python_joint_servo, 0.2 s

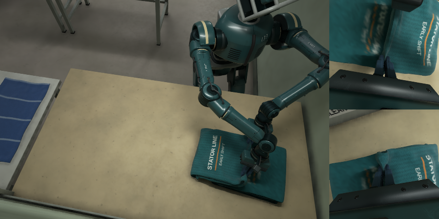R joints 88 8 -95 50 -114 81 70, 670 -125 917, 35 -28 -89, -43 -90 11, 7. L joints 108 6 -119 87 -87 51 55, 522 -47 916, 32 -18 -93, -43 -90 3, 6. Torso joints 365. Base. Camera 830 -522 1934, -47 8 -88, 15 99 1
right.servo_j([1.542, 0.135, -1.665, 0.865, -1.994, 1.408, 1.214])
right.gripper.move(0.007)
left.servo_j([1.882, 0.113, -2.075, 1.510, -1.514, 0.883, 0.964])
left.gripper.move(0.006)
torso.move(0.365)
base.move(0.000, 0.000, 0.000)

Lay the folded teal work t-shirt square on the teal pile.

right.servo_j([1.536, 0.097, -1.661, 0.812, -1.996, 1.392, 1.207])
right.gripper.move(0.000)
left.servo_j([1.891, 0.127, -2.089, 1.521, -1.532, 0.883, 0.963])
left.gripper.move(0.000)
